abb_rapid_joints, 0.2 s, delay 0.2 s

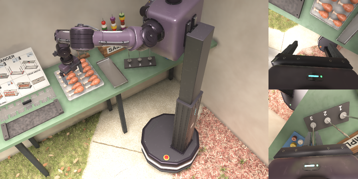R joints 91 44 -126 122 -60 -17 -134, 329 -175 153, 0 -1 -100, 89 46 0, 14. L joints -39 122 17 100 -60 20 121, 452 431 291, 0 0 -100, 0 -100 0, 110. Torso joints 946. Base. Camera -452 927 1245, 43 -49 -76, -80 -60 -7
T_ROB_R: MoveAbsJ [91.1,44.2,-125.5,122.3,-59.5,-17.3,-134.2], vmax, fine, tool0;
T_ROB_R: g_MoveTo 14.2;
T_ROB_L: MoveAbsJ [-39.1,122.1,16.9,99.7,-59.5,19.7,120.8], vmax, fine, tool0;
T_ROB_L: g_MoveTo 110.0;
Set_torso [946.1];
Set_base [0.0,0.0,0.0];

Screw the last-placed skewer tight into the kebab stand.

T_ROB_R: MoveAbsJ [91.1,44.4,-125.5,122.6,-59.3,-17.8,-134.2], vmax, fine, tool0;
T_ROB_R: g_MoveTo 0.2;
Set_base [0.0,-0.1,0.0];
